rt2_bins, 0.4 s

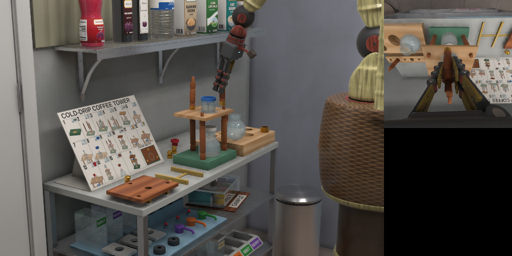R 582 27 299, 32 -4 -95, 9 100 -1, 21. Base. Camera -282 1963 657, 44 -87 -24, -89 -45 0

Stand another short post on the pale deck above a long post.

0 156 178 121 127 126 124 234 128 128 128
